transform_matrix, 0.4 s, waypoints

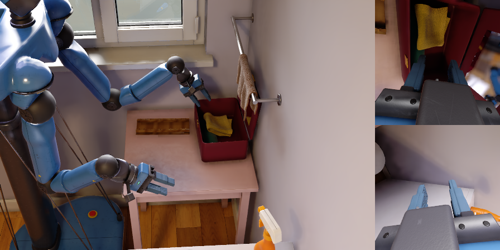R 477 -315 251, 87 1 -50, 50 0 87, 42. L 642 227 194, 53 2 -85, 85 3 53, 44. Base. Camera 495 -1392 1468, 4 75 -66, 100 -5 0
right matrix: -0.009 0.500 0.866 0.477 1.000 0.001 0.010 -0.315 0.004 0.866 -0.500 0.251; gripper: 0.042
left matrix: -0.032 0.849 0.528 0.642 0.999 0.028 0.016 0.227 -0.001 0.528 -0.849 0.194; gripper: 0.044
base: 0.000 0.000 0.000

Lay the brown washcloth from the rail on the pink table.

right matrix: -0.009 0.500 0.866 0.478 1.000 0.001 0.010 -0.315 0.004 0.866 -0.500 0.251
left matrix: -0.032 0.848 0.530 0.642 0.999 0.027 0.017 0.223 0.000 0.530 -0.848 0.200; gripper: 0.047
